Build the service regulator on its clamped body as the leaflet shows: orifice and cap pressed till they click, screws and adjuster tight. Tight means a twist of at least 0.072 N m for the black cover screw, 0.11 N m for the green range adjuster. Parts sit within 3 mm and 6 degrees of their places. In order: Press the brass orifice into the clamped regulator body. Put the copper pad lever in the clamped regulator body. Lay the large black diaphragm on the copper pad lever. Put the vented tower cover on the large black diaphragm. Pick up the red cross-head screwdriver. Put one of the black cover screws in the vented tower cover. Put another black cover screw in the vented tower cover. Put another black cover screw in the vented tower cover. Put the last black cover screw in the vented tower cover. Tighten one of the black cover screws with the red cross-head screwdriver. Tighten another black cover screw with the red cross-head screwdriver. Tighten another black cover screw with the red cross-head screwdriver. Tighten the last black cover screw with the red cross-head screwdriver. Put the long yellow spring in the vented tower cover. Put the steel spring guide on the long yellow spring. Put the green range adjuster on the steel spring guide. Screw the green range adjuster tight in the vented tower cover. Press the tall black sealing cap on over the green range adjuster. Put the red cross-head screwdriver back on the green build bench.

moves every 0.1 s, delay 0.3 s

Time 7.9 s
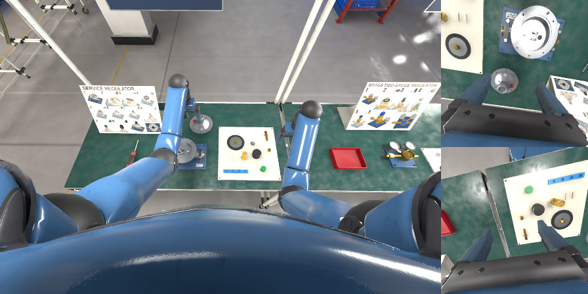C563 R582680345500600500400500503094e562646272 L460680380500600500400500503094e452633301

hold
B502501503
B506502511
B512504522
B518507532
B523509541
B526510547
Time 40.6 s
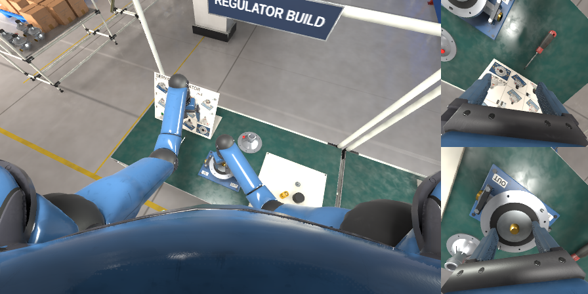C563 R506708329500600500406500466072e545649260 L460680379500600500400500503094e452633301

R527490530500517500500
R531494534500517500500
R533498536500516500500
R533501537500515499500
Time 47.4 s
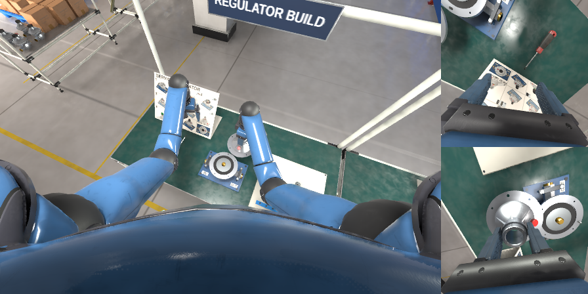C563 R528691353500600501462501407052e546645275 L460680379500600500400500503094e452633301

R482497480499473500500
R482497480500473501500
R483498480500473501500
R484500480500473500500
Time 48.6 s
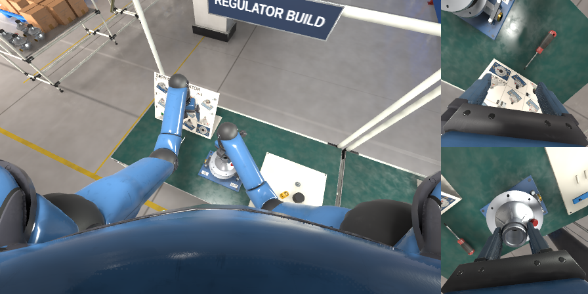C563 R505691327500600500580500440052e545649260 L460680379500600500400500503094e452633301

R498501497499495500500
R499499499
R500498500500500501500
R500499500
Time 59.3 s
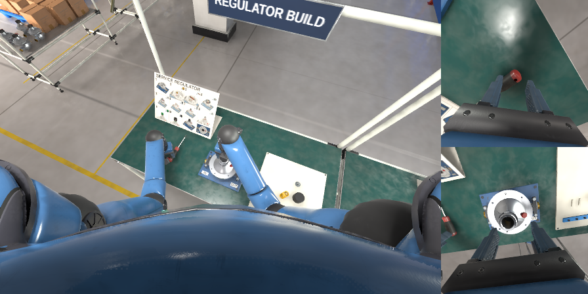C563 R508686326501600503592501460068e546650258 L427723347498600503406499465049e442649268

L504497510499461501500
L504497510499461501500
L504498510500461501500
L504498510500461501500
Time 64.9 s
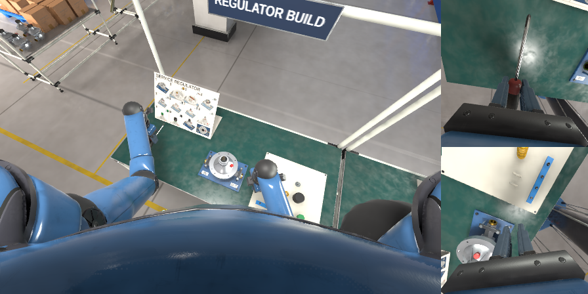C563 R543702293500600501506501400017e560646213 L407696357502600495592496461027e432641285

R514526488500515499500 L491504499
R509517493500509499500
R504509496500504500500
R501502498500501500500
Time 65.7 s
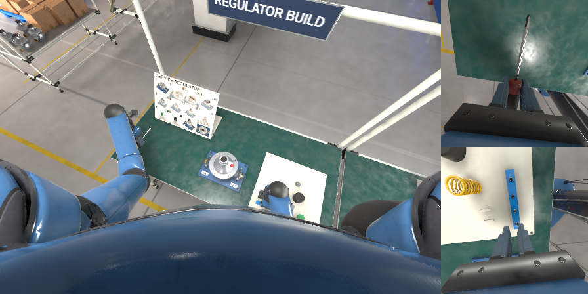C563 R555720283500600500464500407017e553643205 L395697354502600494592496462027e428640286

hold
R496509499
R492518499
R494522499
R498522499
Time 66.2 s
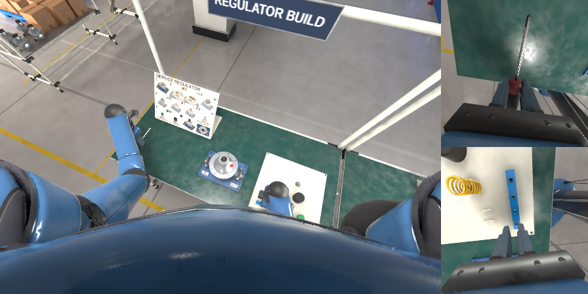C563 R554722282500600500464500407017e554643205 L395697354502600494592495462027e428640286

R500518500
R500512500
hold
R500501499
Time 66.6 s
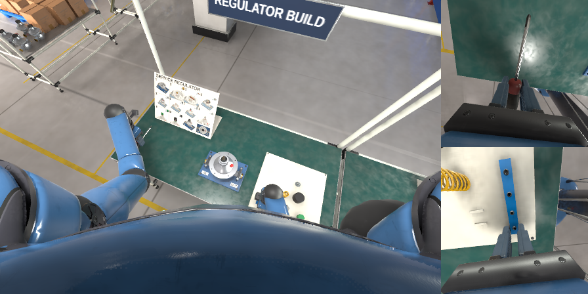C563 R552731282500600500465500407017e556644208 L395697354502600494592495462027e428640286

hold
hold
R500500500
hold
hold
R500500500500500500483
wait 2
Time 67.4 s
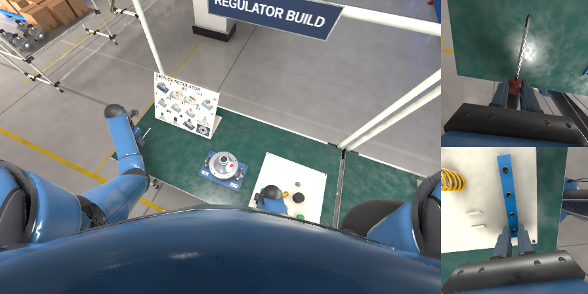C563 R552733282500600500465500407017e556644208 L395697354502600494592495462027e428640286

hold
hold
hold
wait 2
R500486500
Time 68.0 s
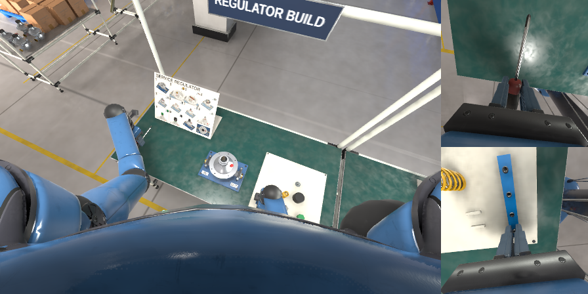C563 R552733282500600500465500407008e556644208 L395697354502600494592495462027e428640286

R499472502501501499500
R496463512502502499500
R492459524503504499500
R488461533503508498500
R485467540502511499500
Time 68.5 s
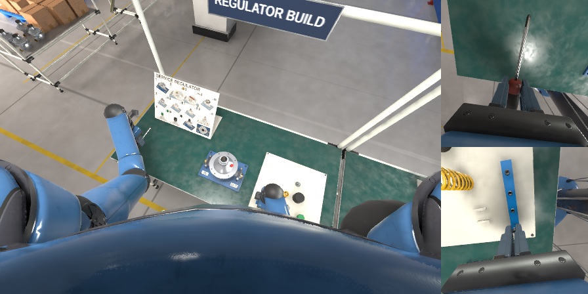C563 R551722285501600502463502407008e557643206 L395697354502600494592495462027e428640286

R482471544502512500500
R480474544502511500500 L500500500
R478476543502511500500
R475478543502511500500
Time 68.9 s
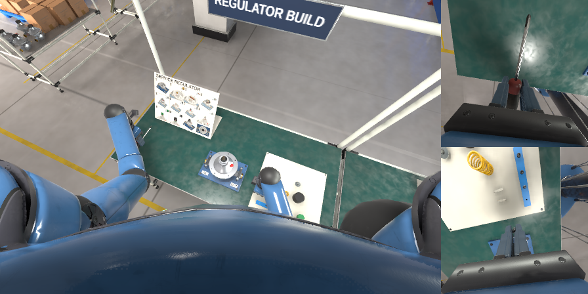C563 R545707301503600506450506414008e559648219 L395697354502600494592496462027e428640286

R473480542501511501500
R470481541501511501500
R466483539500511501500
R463487536500512502500
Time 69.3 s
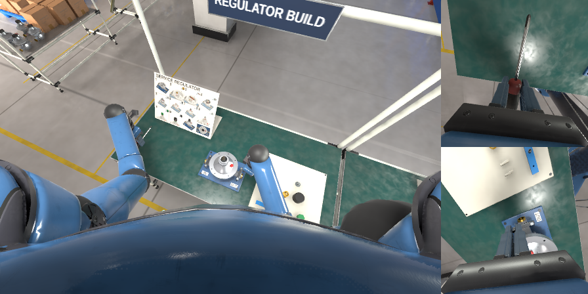C563 R535697320504600507436508424008e555651241 L395697354502600494592496462027e428640286

R459491533500514502500
R456497528499515502500
R456507522498516503500
R460517516498517503500
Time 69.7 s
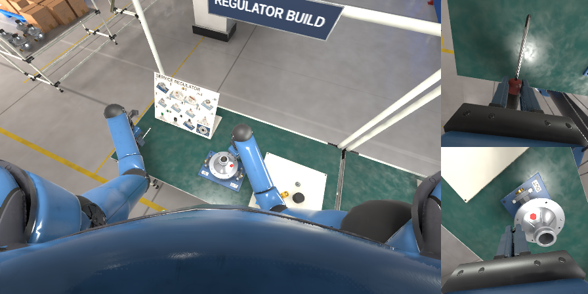C563 R518691337504600506422507438008e547649261 L395697354502600494592496462027e428640286

R471527510498516503500
R482533505498512503500
R492529501498506503500
R498520499
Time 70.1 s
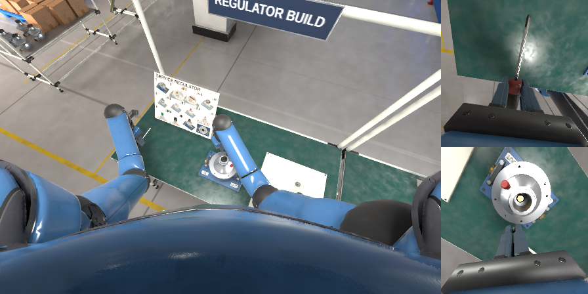C563 R502698345502600502409503459008e538645273 L395697354502600494592495462027e428640286

R501510499
R501503499500500500500
hold
hold
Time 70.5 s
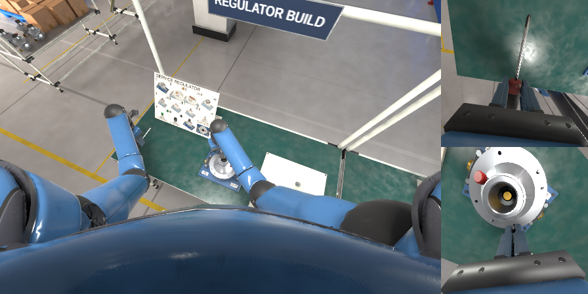C563 R499708345500600500407500464008e537644275 L395697354502600494592495462027e428640286

hold
R500504499
R500508499
R500508500
R500506500
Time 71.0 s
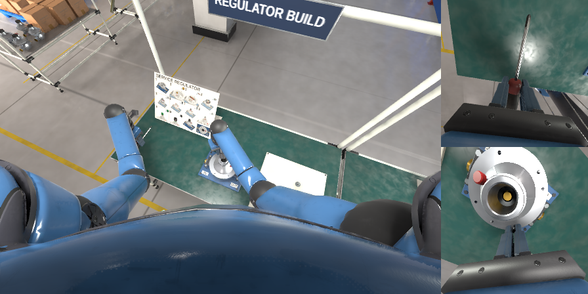C563 R499708345500600500407500464008e537644275 L395697354502600494592495462027e428640286

R501506499
R500506499
R500503500
hold
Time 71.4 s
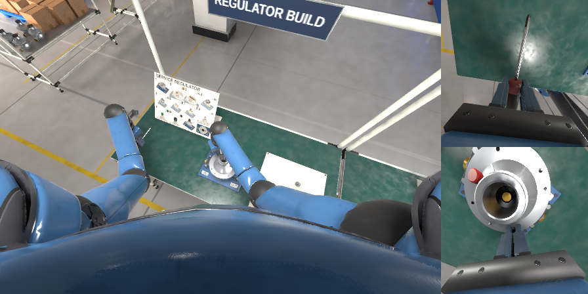C563 R499712345500600500407500464008e537644275 L395697354502600494592495462027e428640286

hold
R500501500500500500515
R500501500500500500508
hold
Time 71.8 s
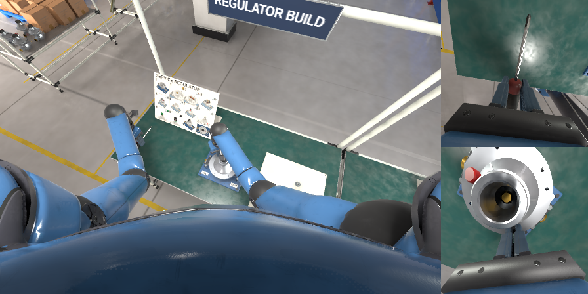C563 R499712345500600500407500464008e537644276 L395697354502600494592495462027e428640286

hold
hold
hold
hold
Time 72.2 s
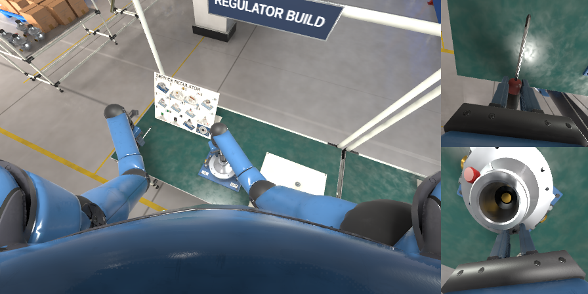C563 R499713345500600500407500464016e537644276 L395697354502600494592495462027e428640286

hold
R501487500502500500500
R503473501505502500500
R512465503511512501500
R524463503515522503500
R536470498514527505500
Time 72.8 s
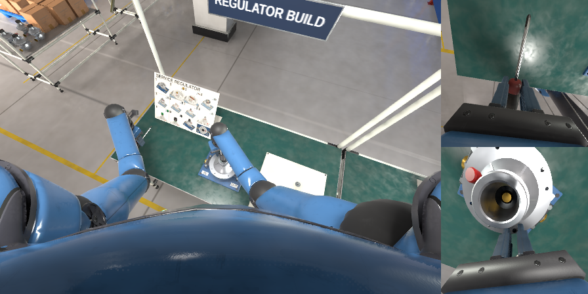C563 R499709345500600502407501464016e538645273 L395697354502600494592495462027e428640286

R545480490512528506500
R546491480508525505500
R542500471503522505500
R537506464500519505500
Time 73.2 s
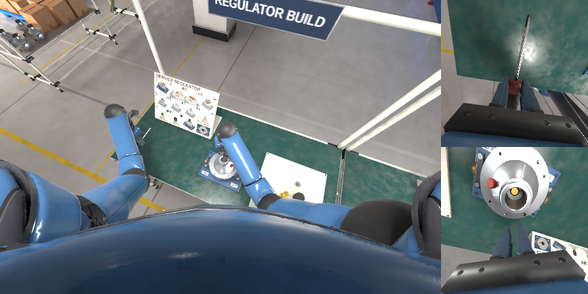C563 R511695345499598522400499497016e548650258 L395697354502600494592495462027e428640286

R533510460499516504500
R530512457498515503500
R528514455496514503500
R526516455495513503500
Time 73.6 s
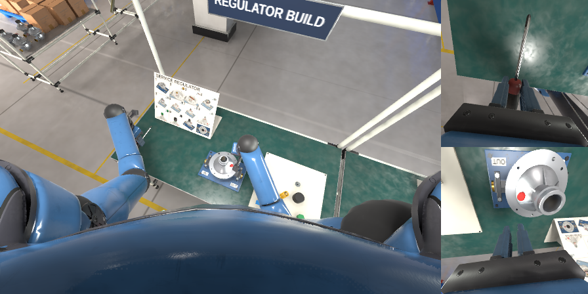C563 R530696329499597526405491531016e556651238 L395697354502600494592495462027e428640286

R525517455495512502500
R524518456494512501500
R524520456493512501500
R524521456493513501500
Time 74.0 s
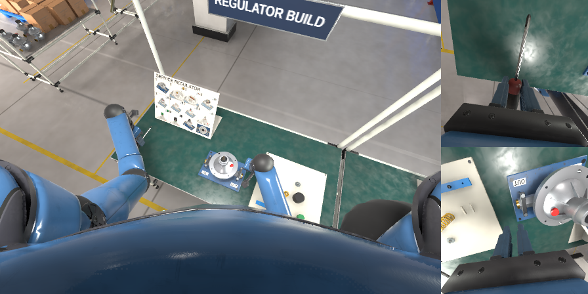C563 R541702312499598521413489548016e559648219 L395697354502600494592495462027e428640286

R524522457492513501500
R523522463492509501500
R521521469493506500500
R516516478495503499500
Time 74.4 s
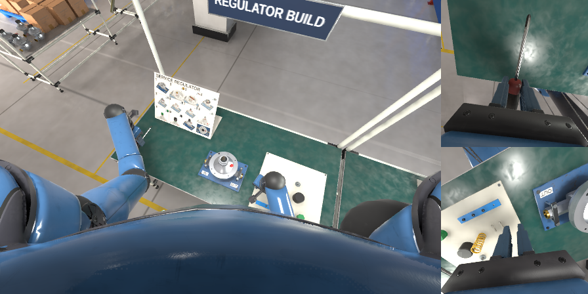C563 R551711292500599511424493565016e555643205 L395697354502600494592495462027e428640286

R511511486496500499500
R506506494
R502501498499500500500
hold
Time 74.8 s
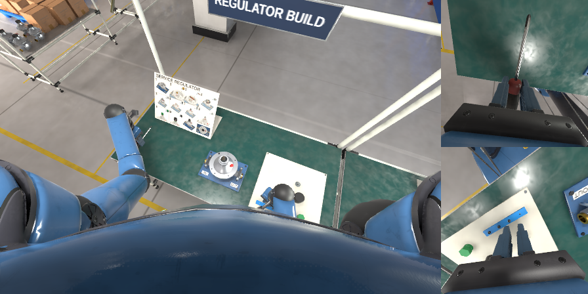C563 R559719280500600501429499571016e547641202 L395697354502600494592495462027e428640286

hold
hold
R501510500
R501520500
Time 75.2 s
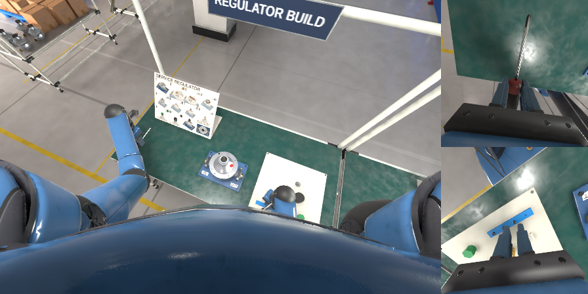C563 R560720278500600500429500571016e547641202 L395697354502600494592495462027e428640286

R501523500
R501521500
R501516500
R500511499
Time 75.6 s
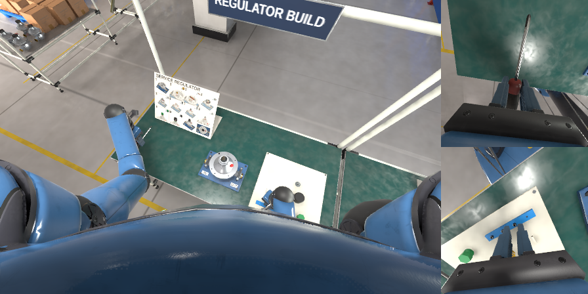C563 R561727278500600500429500571016e547642204 L395697354502600494592495462027e428640286

R500506499
hold
hold
hold
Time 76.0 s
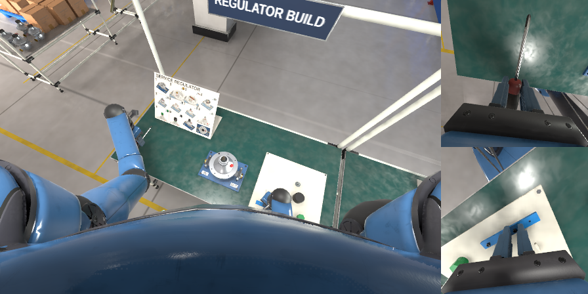C563 R561733278500600500429500571016e547643206 L395697354502600494592495462027e428640286

hold
R500500500500500500484
hold
hold
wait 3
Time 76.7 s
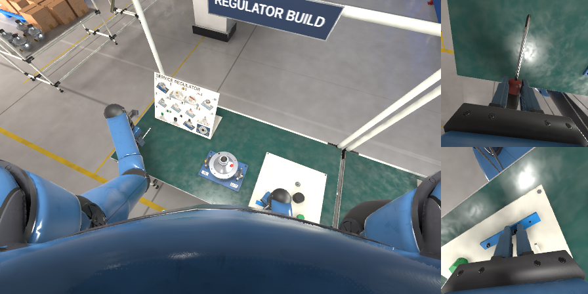C563 R561733278500600500429500571008e547643206 L395697354502600494592495462027e428640286

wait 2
R500487500
R499473501500501500500
R493463508500504500500
R487459517500507500500
R481463527500508500500
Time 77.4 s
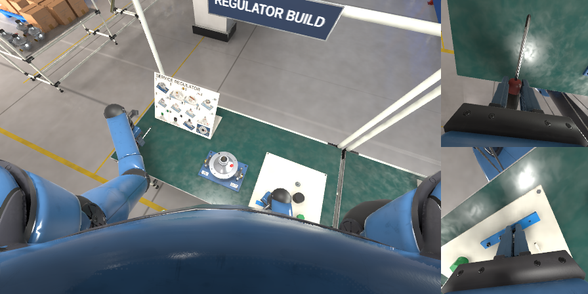C563 R561729278500600500429500571008e547642204 L395697354502600494592495462027e428640286

R476469535500508500500
R473475539500507500500
R472480541500506501500
R471484541500506501500
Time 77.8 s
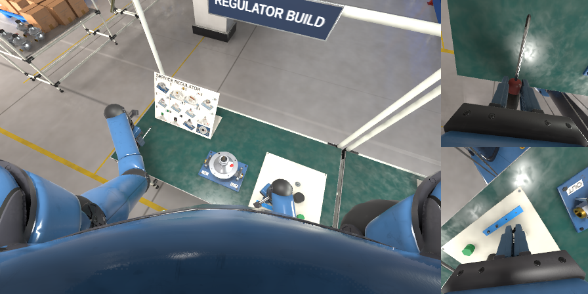C563 R554712288501600500437500578008e556645210 L395697354502600494592495462027e428640286

R470487541500506501500
R469490542500506500500
R469493543500507500500
R470496543500507501500
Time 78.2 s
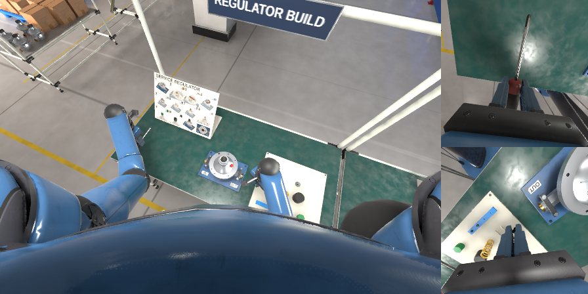C563 R542704305501600500445500583008e557650230 L395697354502600494592496462027e428640286

R471500542500507501500
R474505536500508500500
R479510529501508500500
R489513516501506501500
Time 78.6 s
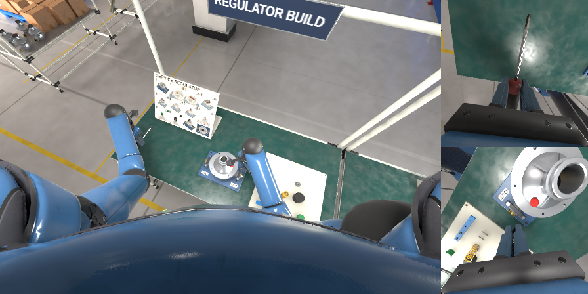C563 R528702325500600500454500589008e551651252 L395697354502600494592496462027e428640286

R496512505501504501500
R500507500
R501502499
hold
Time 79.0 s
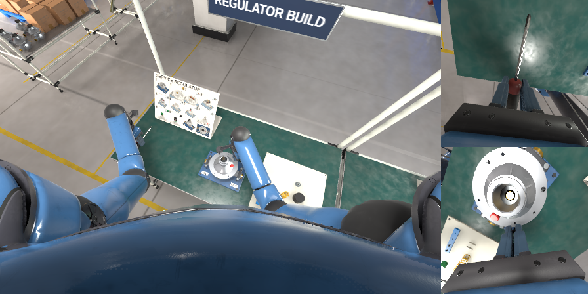C563 R521707335500600500464500593008e548649260 L395697354502600494592495462027e428640285

hold
hold
R500504499
R500508499
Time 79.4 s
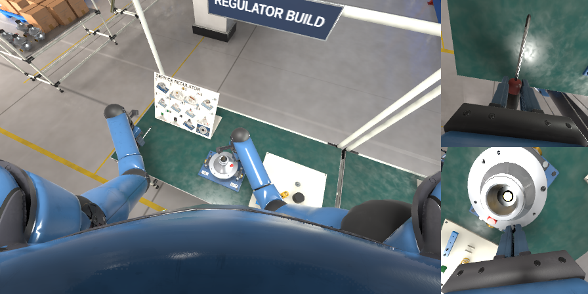C563 R521708336500600501464500593008e548650260 L395697354502600494592495462027e428640286

R500508499
R500506500
R500506500
R500506500
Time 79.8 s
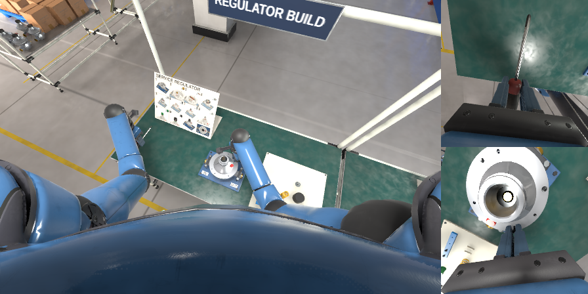C563 R521710335500600500464500593008e548650260 L395697354502600494592495462027e428640286

hold
hold
R500501500500500500514
R500501500500500500508
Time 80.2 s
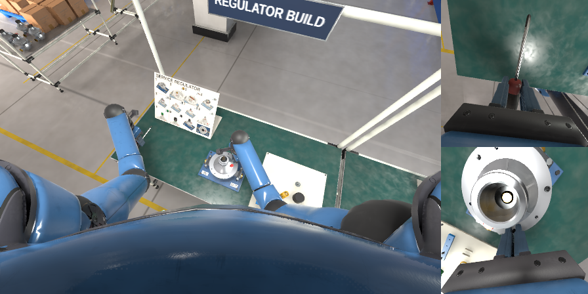C563 R521713335500600500464500593008e548649260 L395697354502600494592495462027e428640286

hold
hold
hold
hold
hold
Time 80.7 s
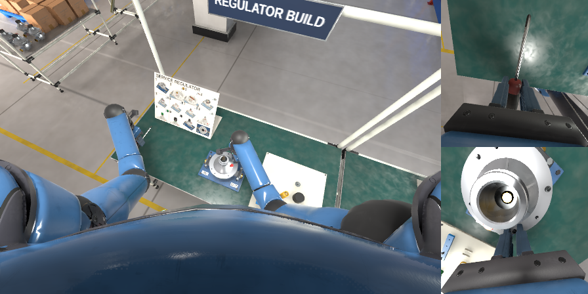C563 R521713335500600500464500593016e548649260 L395697354502600494592495462027e428640286

hold
R501492500
R502485499
R510485495
R520490490
R526498488
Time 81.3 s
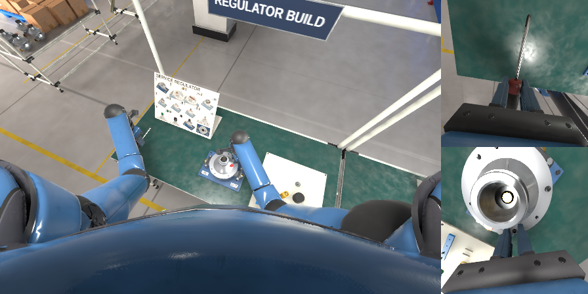C563 R521710335500600500464500593016e548650260 L395697354502600494592495462027e428640286

R527505487
R521507490
R513507495
R506504498
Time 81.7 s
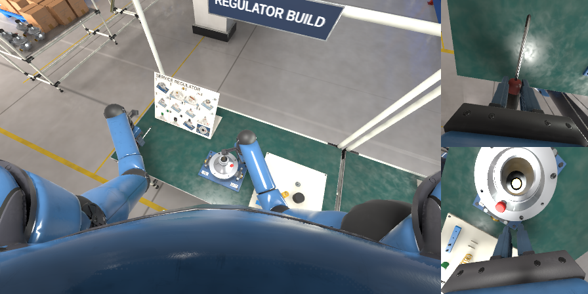C563 R530708331500600500464500593016e552651253 L395697354502600494592495462027e428640286

R501501499
hold
hold
B500500499
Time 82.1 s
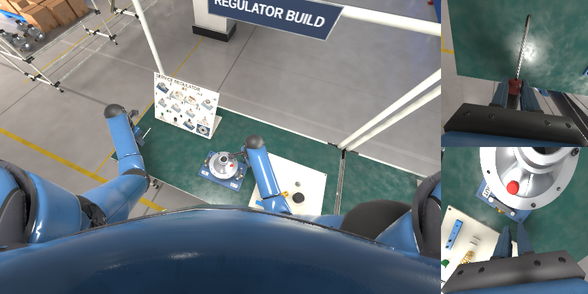C563 R535710329500600500464500593016e552651250 L395697354502600494592495462027e428640286

B496501491
B490502477
B483504461
R501498497500500500500 B478505448
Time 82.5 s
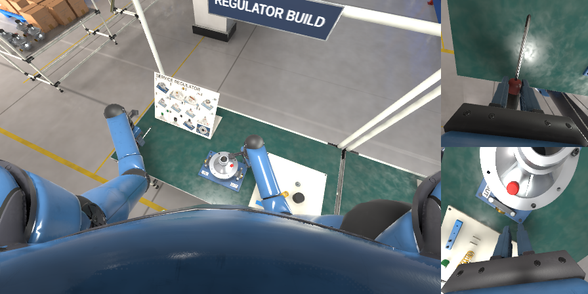C563 R535710329500600500464500593016e553651250 L395697354502600494592495462027e428640286

R501498497 B474506439
B472507435
B472507435
B475506439
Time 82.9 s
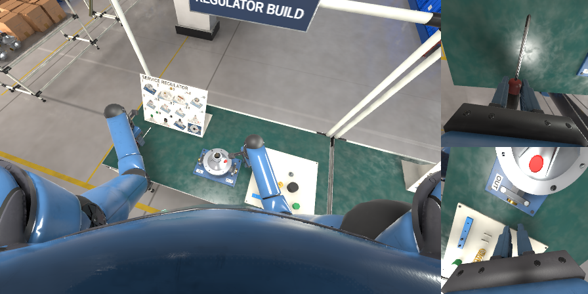C564 R535710328500600500464500593016e553651247 L395697354502600494592495462027e429640285

B479505447
B484504460
B490503475
hold
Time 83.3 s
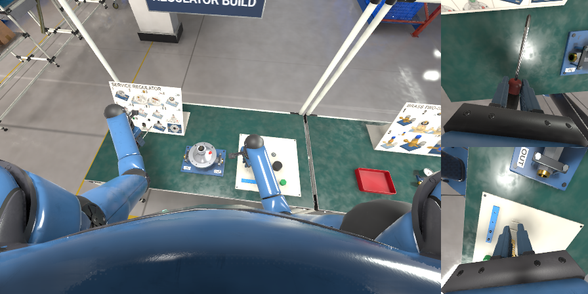C563 R535710329500600500464500593016e552651250 L395697355502600494592496462027e428640287

hold
hold
hold
hold
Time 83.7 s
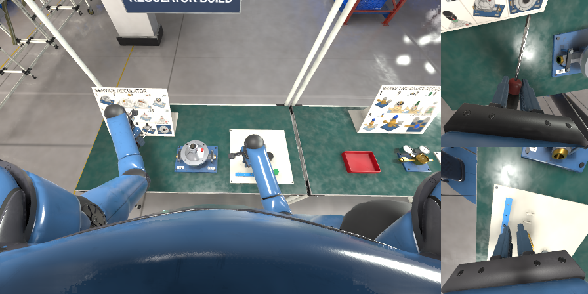C563 R535710329500600500464500593016e552651251 L395697354502600494592496462027e428640286

hold
R504500496500495500500
R508501493500490500500
R513506490500486500500
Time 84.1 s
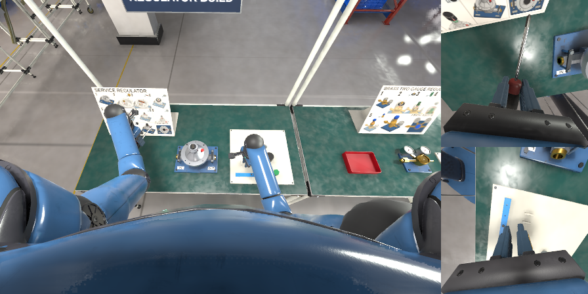C563 R535710329500600500464500593016e552651251 L395697354502600494592495462027e428640286

R516511488500483500500
R515515488500483500500
R513517488500485500500
R509516492500489500500
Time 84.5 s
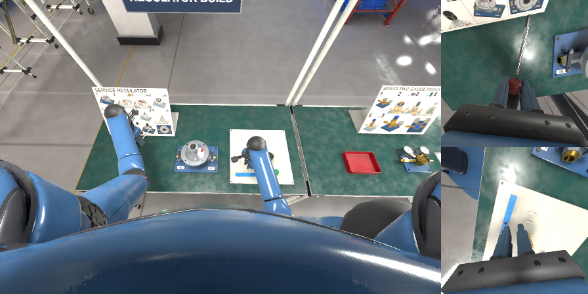C563 R539712325500600500449500586016e554651246 L395697354502600494592495462027e428640286

R505512495500493500500
R502506498
R501502500500499500500
hold
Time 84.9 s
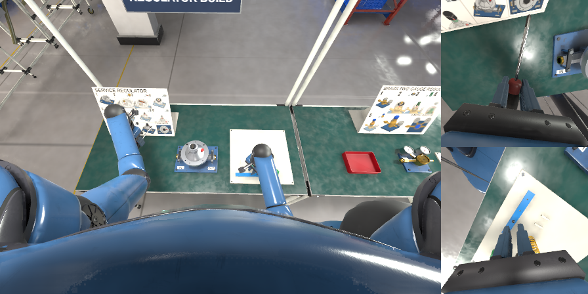C563 R544719321500600500433500574016e554651243 L395697354502600494592495462027e428640286

hold
hold
R501510500
R502520501
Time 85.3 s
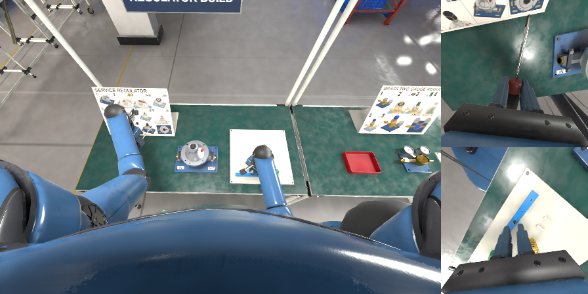C563 R544720321500600500431500573016e554651242 L395697354502600494592495462027e428640286

R501523501501500500500
R500521501
R500517500
R500511499
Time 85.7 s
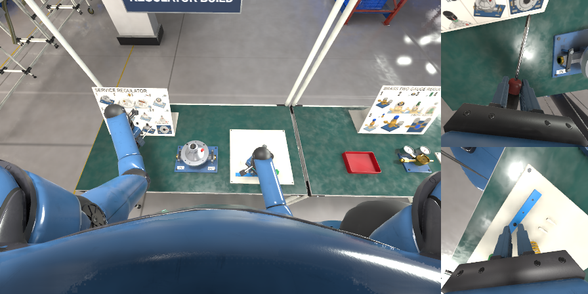C563 R545727321500600500431500573016e554651244 L395697354502600494592495462027e428640286

R500505499
hold
hold
hold
